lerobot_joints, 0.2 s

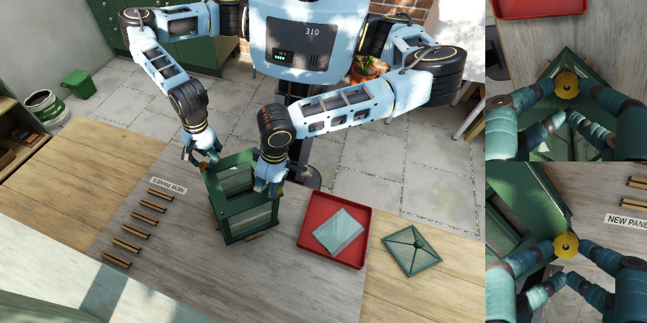R joints 103 43 -103 102 -81 85 -40, 475 -160 221, 0 0 -100, 14 -99 0, 20, tips 18 -18 131, 19 18 131, -19 6 127, -19 -6 127. L joints 107 18 -109 84 -72 79 55, 500 44 222, 0 0 -100, 99 -12 0, 20, tips 19 19 131, 19 -18 131, -19 -6 127, -19 6 126. Torso joints 773. Camera 846 125 810, -54 -25 -80, -35 93 -5
{"right_j1.pos": 103.4, "right_j2.pos": 42.6, "right_j3.pos": -102.7, "right_j4.pos": 101.8, "right_j5.pos": -81.0, "right_j6.pos": 84.6, "right_j7.pos": -40.4, "right_grip.pos": 18, "right_thumb_x.pos": 17.9, "right_thumb_y.pos": -18.2, "right_thumb_z.pos": 130.5, "right_index_x.pos": 18.6, "right_index_y.pos": 18.5, "right_index_z.pos": 131.1, "right_middle_x.pos": -18.6, "right_middle_y.pos": 6.2, "right_middle_z.pos": 126.6, "right_ring_x.pos": -18.6, "right_ring_y.pos": -5.8, "right_ring_z.pos": 126.6, "left_j1.pos": 107.3, "left_j2.pos": 17.6, "left_j3.pos": -108.7, "left_j4.pos": 83.5, "left_j5.pos": -72.0, "left_j6.pos": 79.2, "left_j7.pos": 54.6, "left_grip.pos": 18, "left_thumb_x.pos": 19.1, "left_thumb_y.pos": 18.6, "left_thumb_z.pos": 130.9, "left_index_x.pos": 18.6, "left_index_y.pos": -18.1, "left_index_z.pos": 130.9, "left_middle_x.pos": -18.6, "left_middle_y.pos": -6.4, "left_middle_z.pos": 126.6, "left_ring_x.pos": -18.6, "left_ring_y.pos": 6.0, "left_ring_z.pos": 126.5, "t1.pos": 773.3}

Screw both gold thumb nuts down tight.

{"right_j1.pos": 104.9, "right_j2.pos": 40.0, "right_j3.pos": -104.4, "right_j4.pos": 100.2, "right_j5.pos": -79.4, "right_j6.pos": 83.4, "right_j7.pos": 0.5, "right_grip.pos": 5, "right_thumb_x.pos": 18.2, "right_thumb_y.pos": -5.0, "right_thumb_z.pos": 125.4, "right_index_x.pos": 18.6, "right_index_y.pos": -2.1, "right_index_z.pos": 122.4, "right_middle_x.pos": -18.6, "right_middle_y.pos": -1.0, "right_middle_z.pos": 122.9, "right_ring_x.pos": -18.6, "right_ring_y.pos": 1.6, "right_ring_z.pos": 123.0, "left_j1.pos": 105.8, "left_j2.pos": 20.3, "left_j3.pos": -105.8, "left_j4.pos": 87.6, "left_j5.pos": -74.5, "left_j6.pos": 80.7, "left_j7.pos": 16.6, "left_grip.pos": 5, "left_thumb_x.pos": 18.8, "left_thumb_y.pos": 4.0, "left_thumb_z.pos": 125.7, "left_index_x.pos": 18.6, "left_index_y.pos": 0.9, "left_index_z.pos": 123.4, "left_middle_x.pos": -18.6, "left_middle_y.pos": -0.9, "left_middle_z.pos": 124.2, "left_ring_x.pos": -18.6, "left_ring_y.pos": 0.5, "left_ring_z.pos": 124.0, "t1.pos": 772.6}
